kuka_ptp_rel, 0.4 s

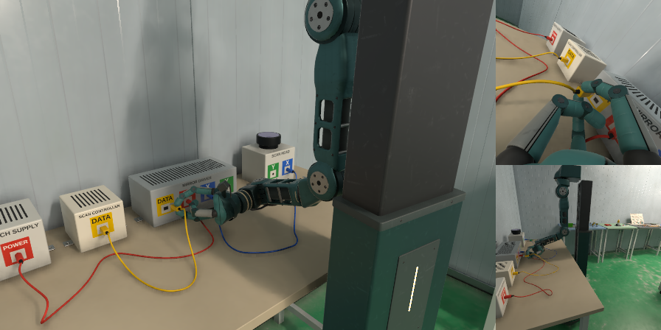R joints -8 -9 81 85 -96 -18, 330 270 899, 42 91 -4, 91 -42 3, 21, tips 0 29 105, 12 7 150, -11 6 149. Torso joints 732. Base. Camera -492 544 1324, 81 -48 -33, -51 -86 0

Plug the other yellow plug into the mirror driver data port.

PTP_REL {A1 -0.34, A2 4.48, A3 -11.02, A4 0.30, A5 2.67, A6 -7.48}
GRIP(6.2)
